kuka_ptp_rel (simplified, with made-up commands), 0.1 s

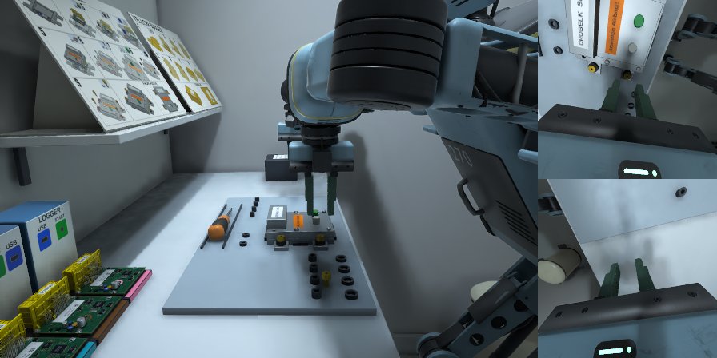R joints 117 64 -81 117 -89 95 -38, 453 -312 93, 1 0 -100, 100 2 1, 28. L joints 132 29 -99 119 98 -82 -1, 413 84 91, 1 0 -100, -100 -1 -1, 26. Torso joints 363. Base. Camera 451 759 308, 8 -97 -23, -100 -7 -4

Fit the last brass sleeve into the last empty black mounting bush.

L: PTP_REL {A1 -0.18, A2 4.25, A3 -0.16, A4 1.80, A5 -0.58, A6 -0.55, A7 -2.33}
